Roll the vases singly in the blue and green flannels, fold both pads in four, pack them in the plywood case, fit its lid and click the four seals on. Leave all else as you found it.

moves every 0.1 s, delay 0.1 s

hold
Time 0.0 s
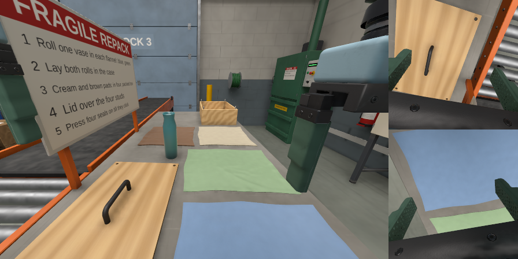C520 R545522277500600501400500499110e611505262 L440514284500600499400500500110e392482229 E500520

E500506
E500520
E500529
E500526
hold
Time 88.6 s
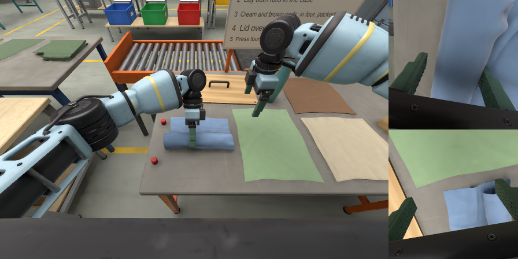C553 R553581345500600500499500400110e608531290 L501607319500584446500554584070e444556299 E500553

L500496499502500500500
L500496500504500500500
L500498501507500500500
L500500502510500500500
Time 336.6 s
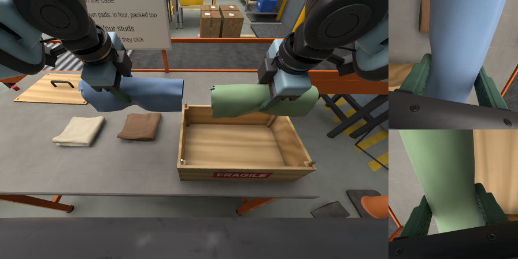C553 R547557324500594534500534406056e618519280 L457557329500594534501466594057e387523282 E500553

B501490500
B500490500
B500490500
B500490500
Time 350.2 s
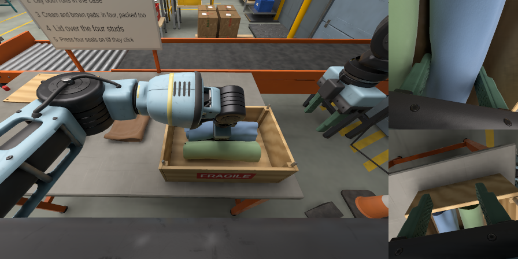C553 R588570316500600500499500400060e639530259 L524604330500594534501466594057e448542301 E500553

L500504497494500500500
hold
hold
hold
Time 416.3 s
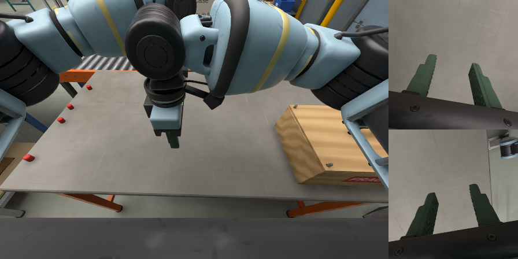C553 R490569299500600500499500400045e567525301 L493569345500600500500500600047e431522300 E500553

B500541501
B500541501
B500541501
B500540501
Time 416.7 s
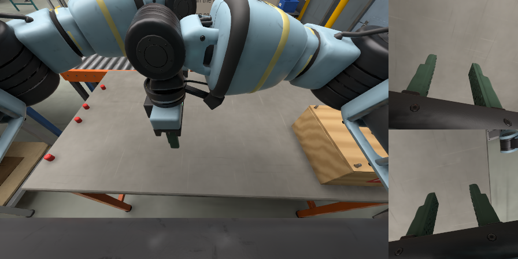C553 R490569299500600500499500400045e567525301 L493569345500600500500500600047e431522300 E500553

B499540502
B499540502
B500540501
B500540501
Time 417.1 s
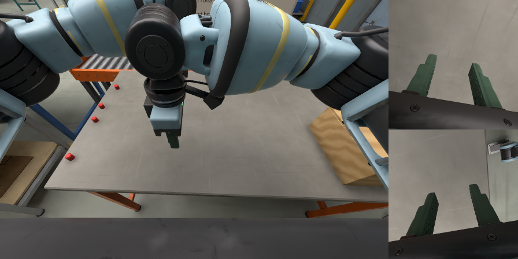C553 R490569299500600500499500400045e565525301 L493569345500600500500500600047e429522300 E500553

B500539501
B500539501
B500539501
B500538501
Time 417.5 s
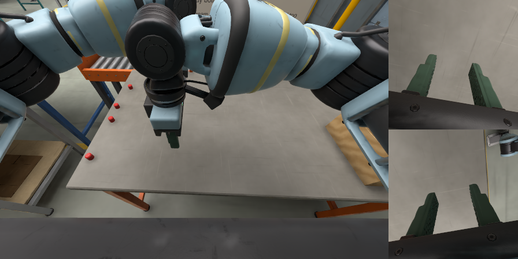C553 R490569299500600500499500400045e567525301 L493569345500600500500500600047e431522300 E500553

B500537501
B500537501
B500536501
B500536501
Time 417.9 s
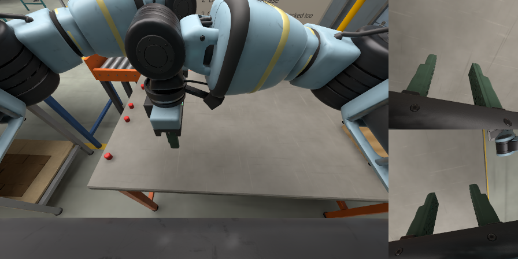C553 R490569299500600500499500400045e567525301 L493569345500600500500500600047e431522300 E500553

B500535501
B500534501
B500534501
B500533501
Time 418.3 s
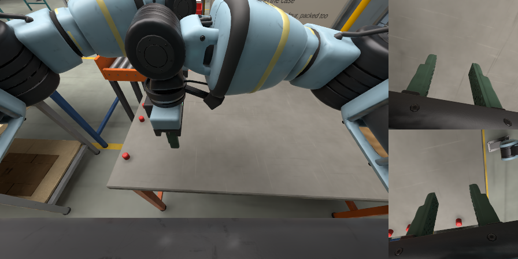C553 R490569299500600500499500400045e567525301 L493569345500600500500500600047e431522300 E500553

B500532501
B500532501
B500531500
B500529500
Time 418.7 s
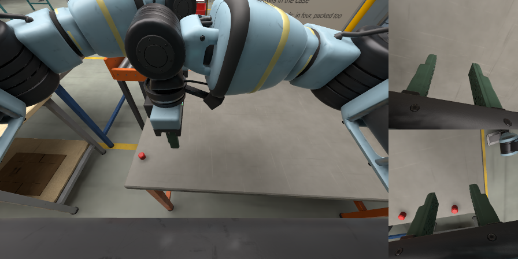C553 R490569299500600500499500400045e567525301 L493569345500600500500500600047e431522300 E500553

B500528501
B500527501
B500526501
B500525501
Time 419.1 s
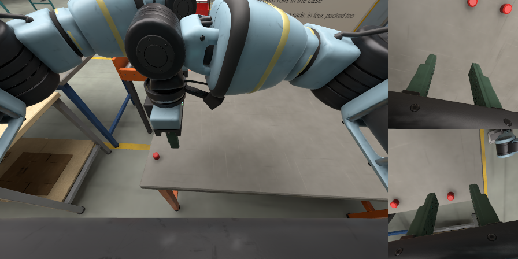C553 R490569299500600500499500400045e566525301 L493569345500600500500500600047e430522300 E500553

B500524501
B500523500
B500522500
B500521501
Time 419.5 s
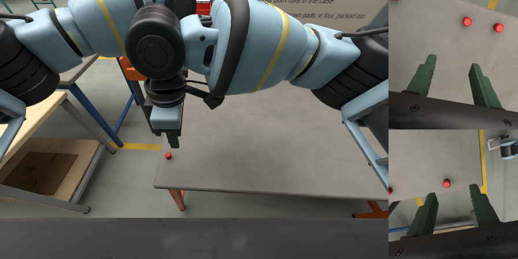C553 R490569299500600500499500400045e567525301 L493569345500600500500500600047e431522300 E500553

B500520501
B500518500
B499517500
B499516501
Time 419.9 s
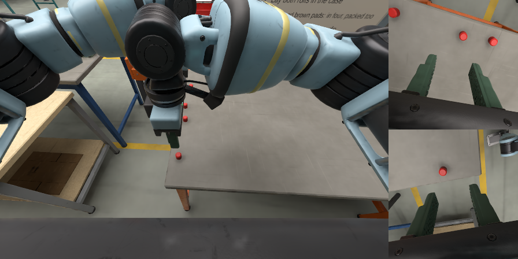C553 R490569299500600500499500400045e568525301 L493569345500600500500500600047e431522300 E500553

B500514501
B500513500
B500512500
B500510500
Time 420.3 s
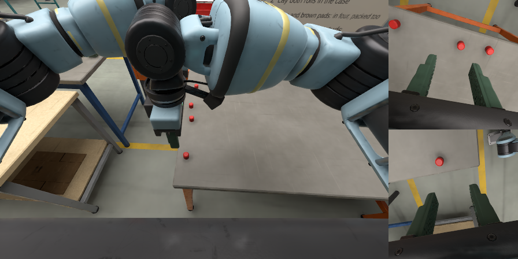C553 R490569299500600500499500400045e567525301 L493569345500600500500500600047e431522300 E500553

B500509500
B500508500
B500506501
B500505501
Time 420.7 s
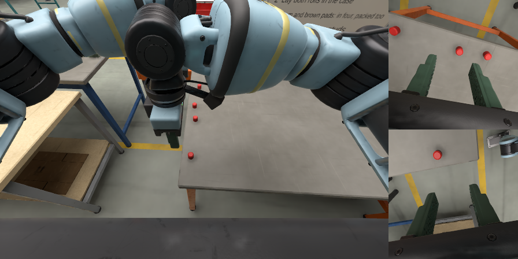C553 R490569299500600500499500400045e567525301 L493569345500600500500500600047e431522300 E500553

B500504500
hold
hold
hold
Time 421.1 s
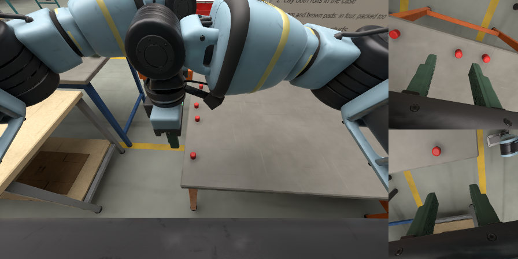C553 R490569299500600500499500400045e568525301 L493569345500600500500500600047e431522300 E500553

R503505502 L504505502
R506511505 L508510504500500500497
R510517509 L512517506
R512521510 L515521508
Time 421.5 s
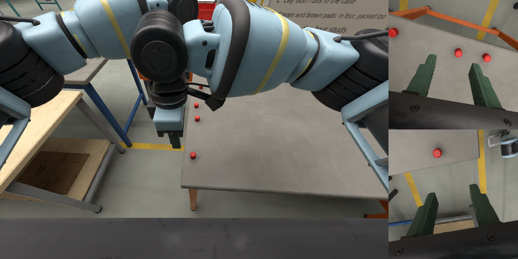C553 R492571300500600500499500400045e569526301 L495571346500600500500500600044e433524300 E500553

R512524509 L516524508
R510524509500499500497 L514524508
R509524508 L511525507
R508525506 L510525506500500500500
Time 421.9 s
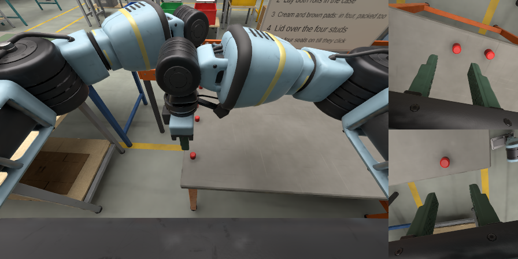C553 R496581305500600500500500400042e574532301 L501581350500600500500500600044e441529301 E500553

R507525505 L508525504
R506525504e507511499 L506526504500500500497
R505526503e505511499 L505527503
R504526503e504513499 L504527502
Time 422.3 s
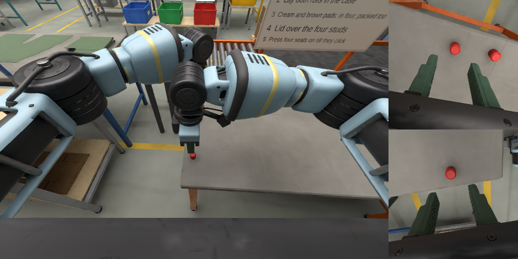C553 R500592307500600500500500400042e577538301 L505592352500600500500500600041e447536301 E500553

R503523503e503512499 L503523502
R503519501e502510499 L502520502
R502514500e502507499 L501514501
R501510500 L501510500
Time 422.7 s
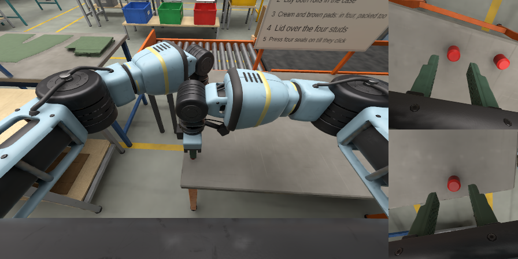C553 R501602308500600500500500400042e578543300 L506602353500600500500500600041e450541300 E500553

R500505500 L500505500
L500502500
R500500500
hold
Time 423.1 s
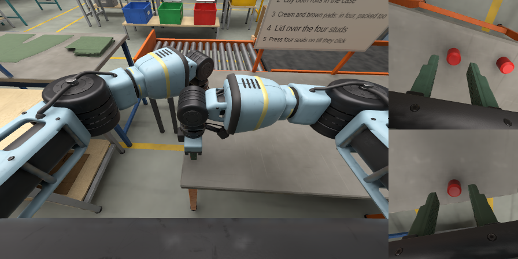C553 R501605308500600500500500400042e578545300 L506605353500600500500500600041e450543300 E500553

R500500500500500500497
R500502500 L500502500
R499505500 L500505500500500500497
R499508501 L500508500
R499509501499500500497 L500509500e501501499
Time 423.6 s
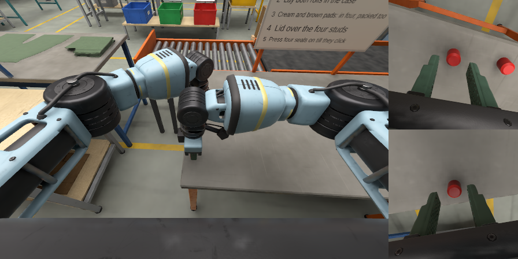C553 R501606308500600500500500400039e578546300 L506606353500600500500500600038e451543300 E500553

R499510500 L500510500
R499510500 L501510500500500500497
R500509500 L500510499
R500507500 L500507500
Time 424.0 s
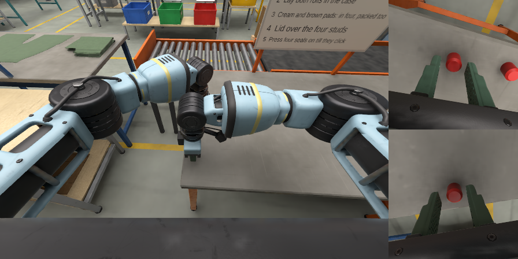C553 R501610308500600499500499400036e578548300 L506611353500600500500500600035e452545300 E500553

R500506500 L500505500
R499504500 L501504500
hold
hold
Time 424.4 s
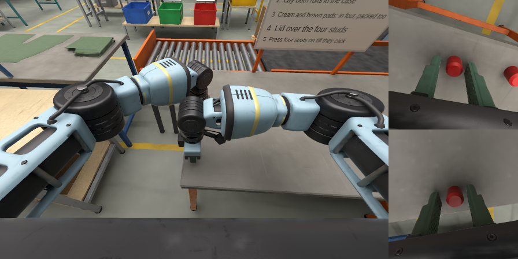C553 R501613308500600499500499400036e577550300 L506613353500600500500500600035e452547300 E500553

R500500500501500500490 L500500500500500500492
hold
R500500500500500500500
hold
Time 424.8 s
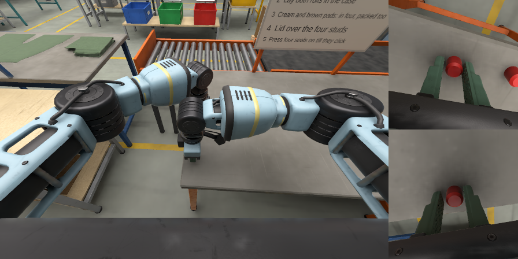C553 R500613308500600500500500400026e577550300 L506614353500600500500500600027e452547300 E500553

hold
R500500500500500500474 L500500500500500500474
hold
hold
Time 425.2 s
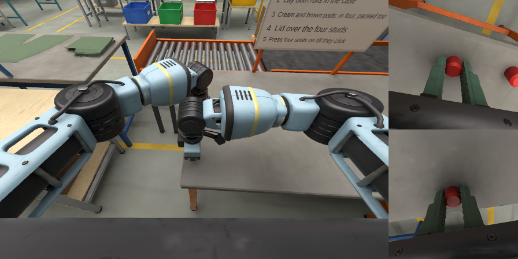C553 R501613308500600500500500400021e577550300 L506614353500600500500500600021e452547300 E500553

hold
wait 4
R500494500 L500492500
R500487500 L500482500
R500480500 L500474500
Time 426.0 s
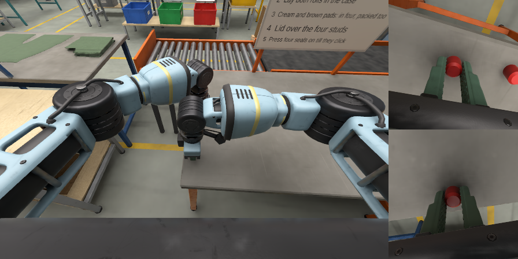C553 R501611308500600500500500400020e577549299 L507611353500600500500500600021e452546300 E500553

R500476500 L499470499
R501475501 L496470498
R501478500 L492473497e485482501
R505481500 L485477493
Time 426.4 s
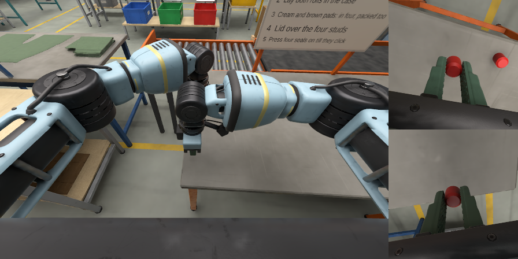C553 R501601309500600500500500400020e578544300 L505599352500600500500500600021e449540301 E500553

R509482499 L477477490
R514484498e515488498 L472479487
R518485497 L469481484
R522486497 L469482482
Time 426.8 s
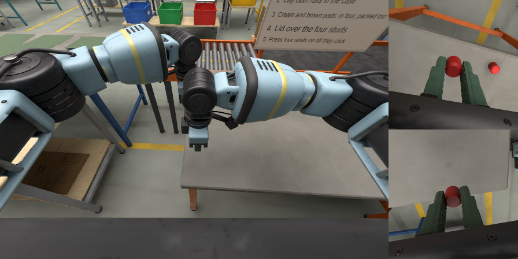C553 R506593308500600500500500400020e582540300 L495589347500600500500500600022e436533301 E500553

R525487496 L471484481
R528487496 L475486481
R528487496 L479488481e472491492
R527487495 L480489479e473491491
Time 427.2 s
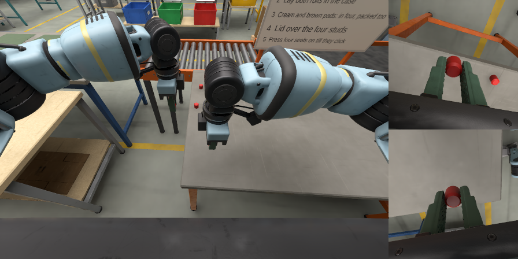C553 R517587306500600500500500400020e593537297 L483582339500600500500500600021e419530298 E500553

R526488495 L482489478e476493491
R525488495499500500500 L483489476e476494490
R522489495 L484490474e476494489
R521488495 L484490473
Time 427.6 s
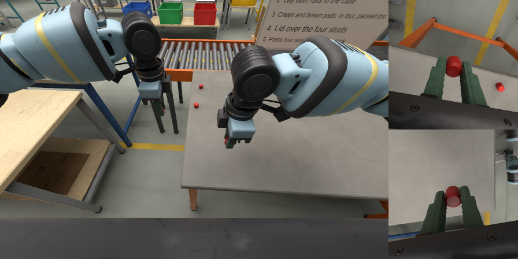C553 R528582304500600500500500400020e604534292 L475577328500600500500500600021e408526294 E500553

R522487494 L484491471
R522489492 L485493469
R521489491499500500500 L486492468
R521489490 L487493466
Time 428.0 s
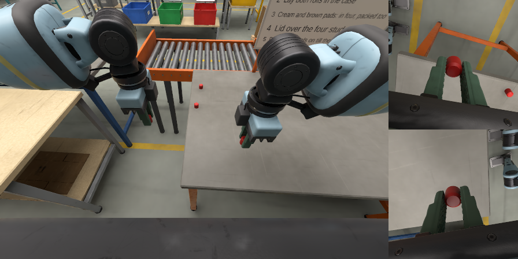C553 R538577301500600500500500400020e613532287 L468574315500600500500500600021e397525289 E500553

R521489490e518492485 L488495466e481494487
R519491491 L490497469499500500500
R515493493 L493498474
R511495495 L495499480
